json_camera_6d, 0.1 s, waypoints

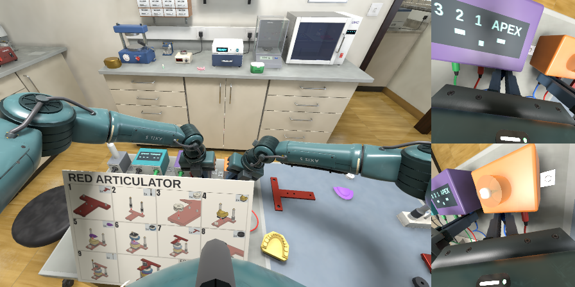R 55 126 657, -41 53 74, 90 36 25, 11. L -45 121 662, 13 66 74, 99 -3 -15, 10. Base. Head 0 42. Camera 578, 0 -74 -67
{"right": {"position": [0.055, 0.126, 0.657], "rotation": [0.137, -0.772, 0.621, 0.900, 0.359, 0.248], "gripper": 0.011}, "left": {"position": [-0.045, 0.121, 0.662], "rotation": [0.076, -0.749, 0.659, 0.988, -0.030, -0.149], "gripper": 0.010}, "base": [0.000, 0.000, 0.000], "head": [0.000, 0.734]}

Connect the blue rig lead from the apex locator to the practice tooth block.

{"right": {"position": [0.055, 0.126, 0.656], "rotation": [0.124, -0.774, 0.621, 0.906, 0.344, 0.247], "gripper": 0.000}, "left": {"position": [-0.044, 0.109, 0.673], "rotation": [0.079, -0.759, 0.646, 0.988, -0.029, -0.155], "gripper": 0.000}, "base": [0.001, 0.000, 0.000], "head": [0.008, 0.733]}
